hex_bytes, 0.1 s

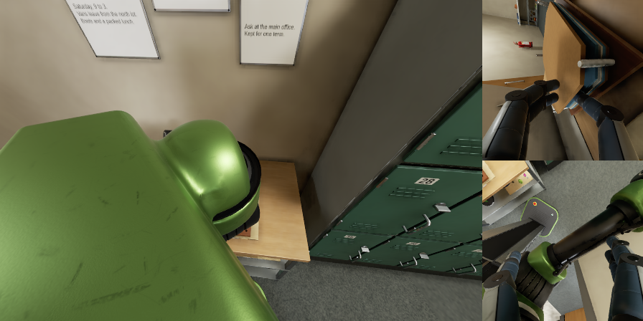R 286 200 -222, 1 100 0, 87 -1 -49, 126, tips 0 -75 146, 12 74 147, -12 74 147. L -518 686 609, -82 44 -35, 42 90 14, 14, tips 0 18 146, 12 -13 146, -12 -13 146. Base. Head 66 46. Camera 1555, 0 72 69, 100 0 0

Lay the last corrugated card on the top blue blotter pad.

8008008008008008000008008008008008008008008008007D78077C7800800800B38800800800800800800800800800800800800800800
